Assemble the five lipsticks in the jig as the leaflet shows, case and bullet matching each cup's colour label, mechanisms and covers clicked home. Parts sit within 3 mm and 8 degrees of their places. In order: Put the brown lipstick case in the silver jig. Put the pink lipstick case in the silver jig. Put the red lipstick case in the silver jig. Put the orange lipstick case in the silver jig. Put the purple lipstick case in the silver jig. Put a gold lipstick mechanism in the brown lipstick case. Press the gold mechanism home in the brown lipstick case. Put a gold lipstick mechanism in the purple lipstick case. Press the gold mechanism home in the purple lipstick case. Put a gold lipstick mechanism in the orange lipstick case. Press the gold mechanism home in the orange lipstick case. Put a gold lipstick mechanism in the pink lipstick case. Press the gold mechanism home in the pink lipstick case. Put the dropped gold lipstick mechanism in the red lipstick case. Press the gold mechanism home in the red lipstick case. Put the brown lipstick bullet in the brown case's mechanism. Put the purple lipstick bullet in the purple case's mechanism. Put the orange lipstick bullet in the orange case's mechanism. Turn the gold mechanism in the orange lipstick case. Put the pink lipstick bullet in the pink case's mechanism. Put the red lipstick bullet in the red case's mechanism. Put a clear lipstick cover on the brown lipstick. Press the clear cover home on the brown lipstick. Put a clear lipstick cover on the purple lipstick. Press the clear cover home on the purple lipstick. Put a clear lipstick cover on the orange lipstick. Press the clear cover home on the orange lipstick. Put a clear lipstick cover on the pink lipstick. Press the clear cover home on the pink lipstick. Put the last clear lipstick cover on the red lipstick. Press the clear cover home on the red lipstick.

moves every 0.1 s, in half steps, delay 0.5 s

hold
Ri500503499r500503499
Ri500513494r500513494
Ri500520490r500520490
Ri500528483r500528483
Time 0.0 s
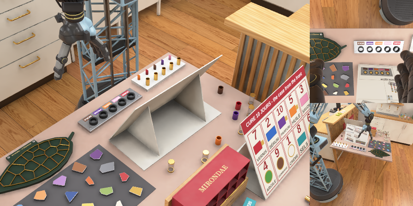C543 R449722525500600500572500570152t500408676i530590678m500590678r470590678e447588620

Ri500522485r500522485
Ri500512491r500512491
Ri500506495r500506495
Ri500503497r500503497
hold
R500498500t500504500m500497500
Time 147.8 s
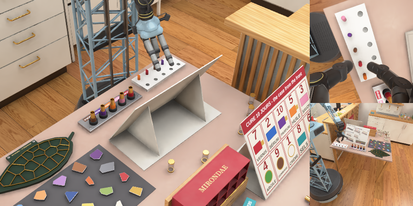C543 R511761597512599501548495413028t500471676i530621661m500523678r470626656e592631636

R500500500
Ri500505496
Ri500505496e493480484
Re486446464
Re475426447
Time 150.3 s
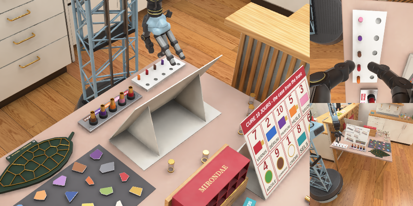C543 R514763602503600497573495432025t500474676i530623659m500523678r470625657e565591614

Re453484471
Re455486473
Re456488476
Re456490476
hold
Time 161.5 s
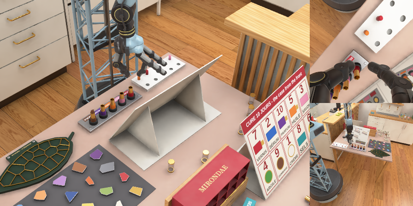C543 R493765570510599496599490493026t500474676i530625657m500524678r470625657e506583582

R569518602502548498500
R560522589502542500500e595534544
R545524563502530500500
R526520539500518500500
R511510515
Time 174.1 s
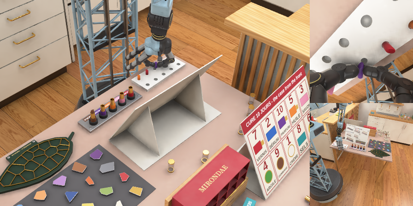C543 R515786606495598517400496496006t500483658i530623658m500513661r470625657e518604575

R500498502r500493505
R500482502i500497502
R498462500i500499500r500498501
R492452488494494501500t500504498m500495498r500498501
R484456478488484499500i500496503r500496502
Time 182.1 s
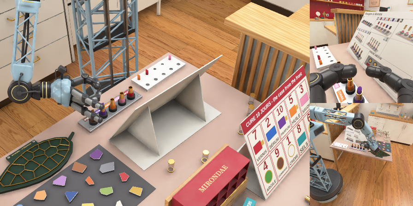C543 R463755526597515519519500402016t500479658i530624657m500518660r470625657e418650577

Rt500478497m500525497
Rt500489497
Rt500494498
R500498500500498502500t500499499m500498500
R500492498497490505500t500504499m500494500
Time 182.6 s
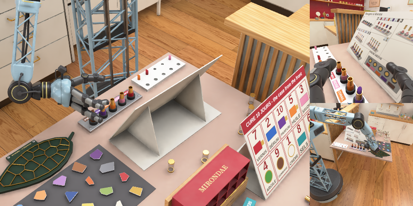C543 R463755526597514519519500402126t500424680i530624657m500574681r470625657e418650577

R503488497495478511500t500507500m500491500
R505488495491462521500t500509499m500490499
R505494495486446528500t500510500m500490500
R508496494479436530500t500509500m500490500e593486459
R509502496476432532500t500507500m500490500e601480463
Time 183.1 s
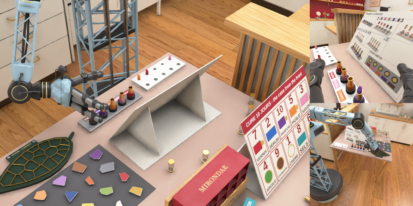C543 R463754526597515520520500402152t500410676i530624657m500589678r470625657e418650577

R507502497471432530500t500506500m500489500e601458469
R509502498467434527500t500506500m500489500
R509500498464436525500t500507500m500489500
R508498500463440520500t500508499m500489500e620412486
R506498501460440516500t500508499m500489500e635406493
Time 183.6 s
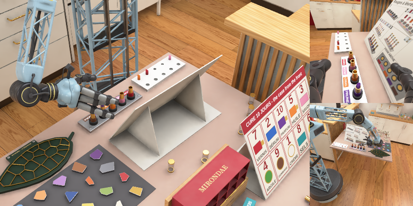C543 R464753526577537552558497418126t500423676i530624657m500573678r470625657e434646569

R505498503458436513500t500508500m500488500e644400506
R505496503455434508500t500509500m500488500e638398517
R503494505454434504500t500509500m500488500e625396528
R503494507453434498500t500510500m500489500e613402536
R503494507455434492500t500509500m500488500e602414539
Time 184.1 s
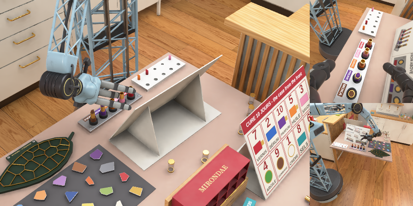C543 R464754526532568566592494461100t500433676i530624657m500556678r470625657e459632563

R501494506458434488500t500509500m500488500e571422539
R497494505462436485500t500510500m500488500
R495496505466438480500t500511500m500494500
R493500505468438476500t500512500m500495500
R497502503476448478500t500512500m500496500
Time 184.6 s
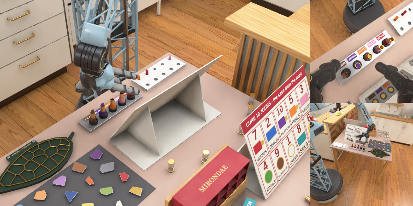C543 R465754526499590543598491520071t500445676i530624657m500539678r470625657e490608568

R500506502483462484500t500512500e437476508
R502506500490478490500t500512500
Rt500502499m500497499
R498500500t500504499i500495504m500493498r500497503
Rt500503500i500501500m500501500r500500499
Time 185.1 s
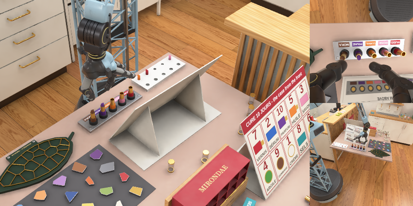C543 R464754527500599513570491571044t500459676i530624657m500526678r470625657e490589575

Rt500505500i500501499m500502500r500500499
R502512500t500504500m500501501r500502498e510512494
R502530500500498500500t500505500e517526487
R502540500t500501500m500499500e522536482
R500540500500498500500t500504499i500497503m500494498r500496504e524536483
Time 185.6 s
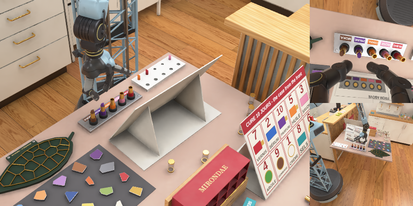C543 R464755527505600507559491581027t500469676i530622659m500520677r470624658e481586576

R498528502500498500500t500501500i500501500m500499500r500500501e519526488
Rm500499500e512514494
Rt500504499i500497502m500495499r500498501
Rt500499500i500500499m500501500r500500499
Rt500499501i500502498
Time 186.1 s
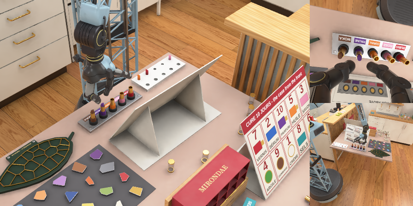C543 R464761526505600508558491581023t500475676i530624657m500521678r470625656e483590574

R500506500t500499501m500502501
R502516500t500499501m500502501e503514495
R502524500t500503500m500499501e508522492
R500526498t500503499i500503497m500497499r500505496e512524490
R500522500t500506498i500499500m500492497r500502499e514522491
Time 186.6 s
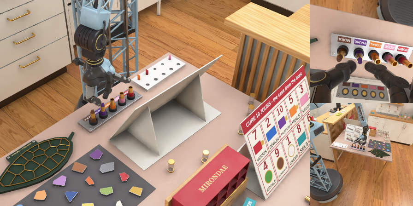C543 R464764527505600508557491581017t500477675i530619662m500518677r470619662e486594573

R500516500t500503500i500503497m500497500r500505495e516518493
R500508500t500504500m500498501e507508497
R500504500t500503501m500499502e502504498
Rt500504501
Rt500501500m500497499r500500501
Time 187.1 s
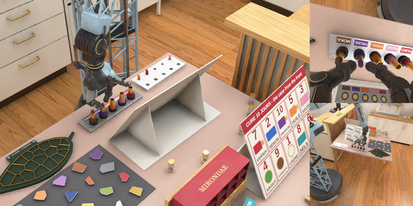C543 R464768526505600508557491581017t500478676i530621660m500518678r470620661e488598571

Rt500503498i500501499m500493496r500496504
R500500502500504500500i500498501r500493506
R500500502500512500500t500506498i500497502m500491497r500493506
R500500500500518500500t500507498i500497502r500492506
R500500500500518500500i500498501m500490497r500492506
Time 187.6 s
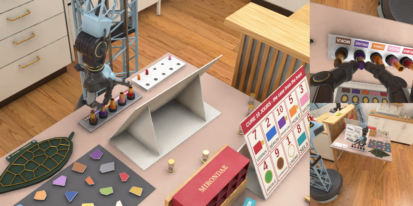C543 R464770526505600508557491581009t500482676i530620661m500515679r470624657e490600570

R500500500500514500500t500508497i500499501m500489496r500492506
Ri500499500r500492505
Rr500492505
Ri500499500m500489496r500492505
Ri500495503r500493504
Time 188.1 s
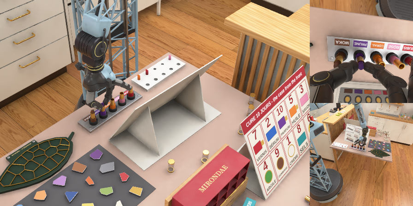C543 R464770526506600507564491576007t500483675i530611668m500513678r470616664e490600570

Rt500503499i500497502m500495498r500499501
Rt500499500i500501500m500499500r500504497
Rm500501500
Rt500499500
Rm500501500
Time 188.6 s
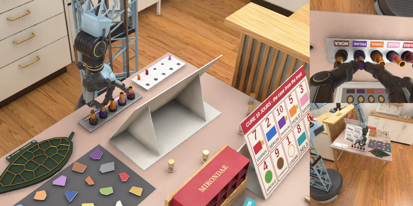C543 R464770527506600507568491573007t500483675i530608670m500513677r470604672e490600570

Rt500498500m500502500
Rt500496500m500504500
Rt500495500
Rt500497500i500501499r500501500
Rt500501500i500506495r500509494
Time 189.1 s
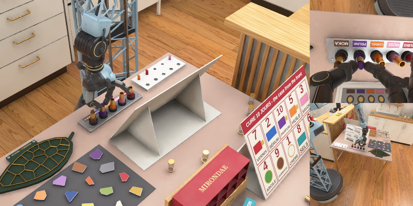C543 R464770527506600507568491573010t500481676i530608670m500515678r470606670e490600570

R502488502t500498500i500508494m500504500r500513491
R501470504500502500500t500497500i500511491m500505500r500513490
R507460516500514500500i500511491r500510492
R515464532500530500500
R528478558500546500500i500505496
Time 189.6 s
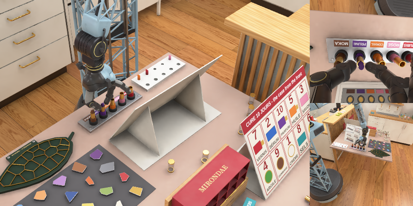C543 R464770527506600507568491573018t500477676i530608670m500519678r470608670e490600570

R538490576500562500500i500503498r500502498
R549504591500570500500e506462520
R554512596500574498500r500501499
R550514589500568498500
R544514578502558498500
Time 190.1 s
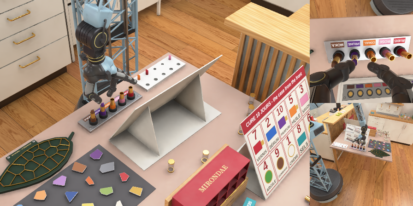C543 R466763531507600506577491563025t500475676i530622659m500523678r470623658e493594573

R540514566502552500500
R533512553500542500500
R520508537500528498500
R510504527500518498500e451500499
R513504523502514498500e508502500
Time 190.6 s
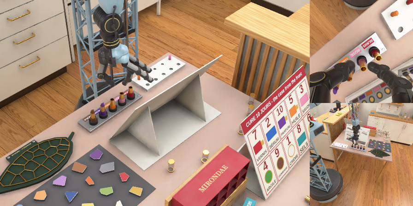C543 R479765553509600500599491507026t500474676i530625657m500523678r470625657e492585578

R517504524500516498500e545502500
R515504524500516500500e555504500
R510504521500516500500e553506502
R512506521500516500500e547506502
R514504522500518500500e540506503
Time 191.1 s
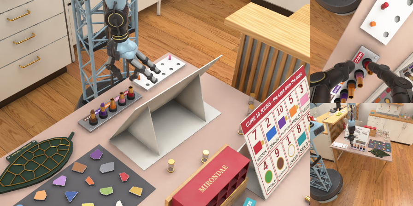C543 R485767564508600498597491478026t500474676i530625657m500524678r470625657e479583578

R519506533500526500500e561510503
R528510547500538500500e588516508
R536516559500546502500e601524508
R533518553500540502500e587526507
R521520542500530502500e567528505
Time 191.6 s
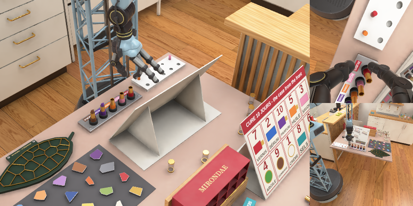C543 R489768570509600497593491464026t500474676i530625657m500524678r470625657e491584578

R511516523500516500500e538520502
R504506509500506500500e514508501
Re502500500
R500500500
Rt500501500m500499500
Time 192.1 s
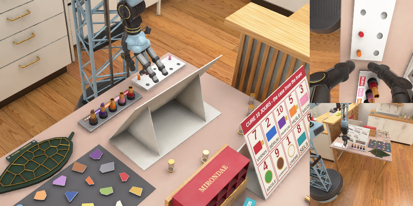C543 R496772581507600494576491436026t500474676i530625657m500524678r470625657e510588580

R502510500m500498500
R500522500t500504499i500498502m500494498r500496503
R500530500t500502500i500500499m500498500r500500501
R500530498t500504500m500496500
R500526500t500504500i500501499
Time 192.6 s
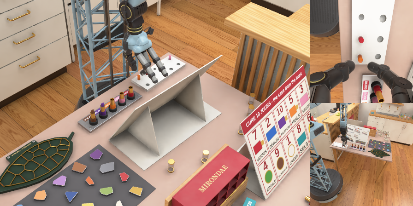C543 R496773583506600494573491432026t500474676i530625657m500523678r470625657e515591580

R500518502t500504500m500496500
R500510502t500504500m500496500
Rt500504500m500496500
Rt500500501m500499500
Rt500503499i500501499m500496498r500498502
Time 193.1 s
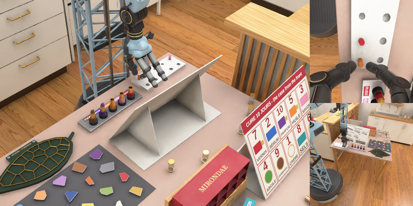C543 R497779583506600494573491432018t500478676i530621660m500519678r470624657e517596578

R500498500t500505498i500497502m500491497r500493506
R500486500t500507497i500493506m500490496
R498472500i500492506r500492506
R495464493500494500500t500507498i500494505m500491497r500492506
R491466486500486500500i500495504r500492506
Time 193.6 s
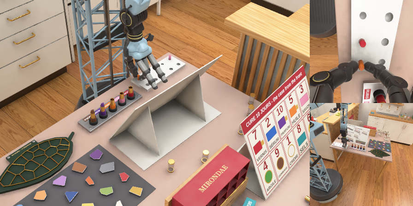C543 R496781583506600494573491432010t500482676i530622659m500515678r470624657e518599577

R485472468500470498500i500494504r500492505
R476478454500454498500i500496502r500492505
R469482446500448500500r500492505
R468484450500450500500m500490496r500492505
R474484453500454500500
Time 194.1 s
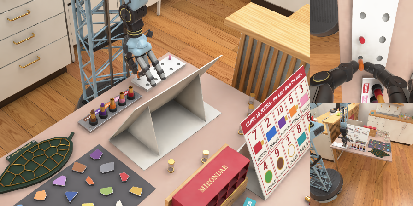C543 R496775582506600494575491434007t500483675i530612667m500514677r470614666e516594579

R478488462500464500500e407484495
R484490472500476500500e429490498
R491492484500484500500e445494500
R493492486500486500500e449494501
R489494483500484500500e471496502
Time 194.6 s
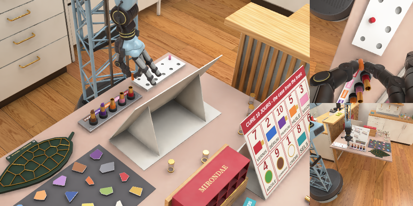C543 R490770571509600497594491468007t500483676i530602674m500514677r470602674e499587578

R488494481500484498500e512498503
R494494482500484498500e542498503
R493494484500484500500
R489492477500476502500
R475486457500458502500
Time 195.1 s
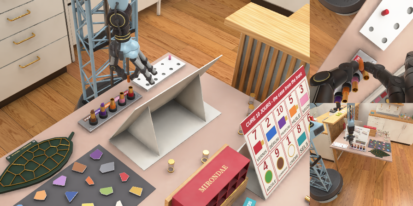C543 R486768565509600499599491488007t500483676i530602674m500514677r470600675e481584578

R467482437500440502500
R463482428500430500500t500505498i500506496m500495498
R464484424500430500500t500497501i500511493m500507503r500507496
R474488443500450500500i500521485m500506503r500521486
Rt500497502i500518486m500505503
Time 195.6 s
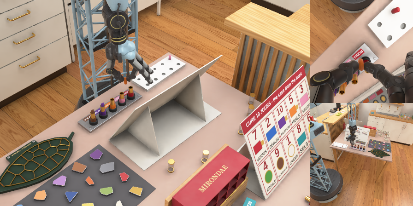C543 R483766559509600500599491507003t500484675i530602674m500511676r470600675e488583578

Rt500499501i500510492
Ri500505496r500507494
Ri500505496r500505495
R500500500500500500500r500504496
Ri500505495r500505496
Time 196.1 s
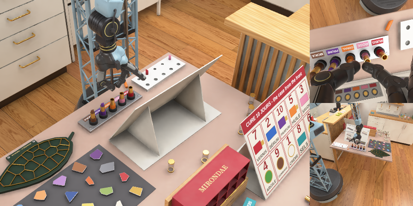C543 R475762544508599506583490555003t500485675i530614666m500512677r470612667e497587578

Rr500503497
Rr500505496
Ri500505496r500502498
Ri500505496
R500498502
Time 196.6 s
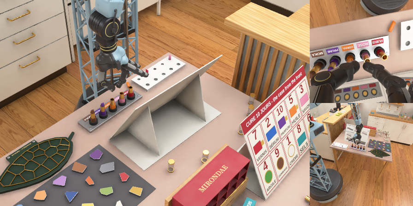C543 R475762544508600505583490555005t500485676i530621660m500513678r470620661e498587578

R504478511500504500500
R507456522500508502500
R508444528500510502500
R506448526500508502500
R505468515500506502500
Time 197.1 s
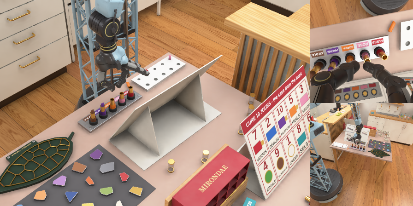C543 R475762544508600505583490555005t500485676i530623658m500513678r470624657e498587578

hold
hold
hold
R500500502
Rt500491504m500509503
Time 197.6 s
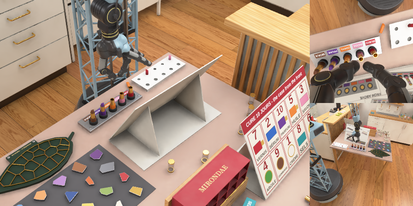C543 R477751549507600504586492550005t500485676i530625657m500513678r470625657e501578584

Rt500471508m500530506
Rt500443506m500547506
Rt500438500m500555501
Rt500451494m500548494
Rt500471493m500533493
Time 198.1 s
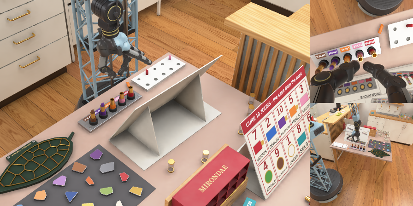C543 R477751549507600504587492549006t500484676i530625657m500513678r470625657e502577585

Rt500484494
Rt500490496
Rt500497498m500501499
Rt500502498m500496499
Rt500507499m500492499
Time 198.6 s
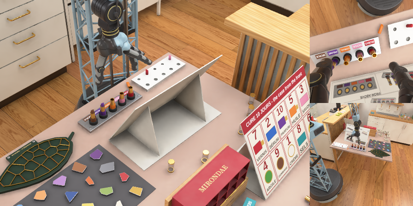C543 R477751549507600504587492549136t500419681i530625657m500579682r470625657e502576585

Rt500509499m500490499
R502500502t500510500m500490500
R501500504t500510500m500490500
R503500507t500508500m500490500
R503500507502502498500t500506499m500489500
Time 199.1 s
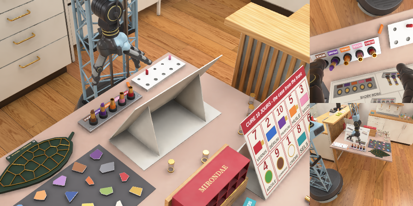C543 R477751549507600504587492549152t500411677i530625657m500587678r470625657e502576585

R503500507t500506499m500489500
R503500507502502500500t500506499m500489500
R502500509502502500500t500508500m500489500
R504498511502504500500t500508500m500489500
R502500511t500509500m500488500
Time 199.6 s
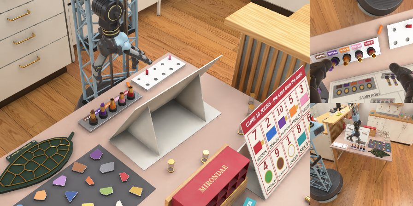C543 R477751550507600504587492549122t500425676i530625657m500571678r470625657e502576585

R504500511502504498500t500509500m500488496
R504500511502504498500t500509500m500488491
R503500513502504498500t500509500m500489486e496496501
R505500513502504500500t500509500m500490486e496496501
R505500515502504500500t500509499m500490491e500496502
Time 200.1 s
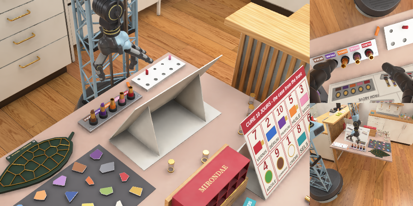C543 R478751553507600506588491547096t500434676i530625657m500554678r470625657e503576585

R505500513502504498500t500510494m500490496
R505500515502504498500t500511489m500490499
R503498515504504499500t500511485m500494500
R505498515504504501500t500510487m500496500
R505500515502504500500t500510492
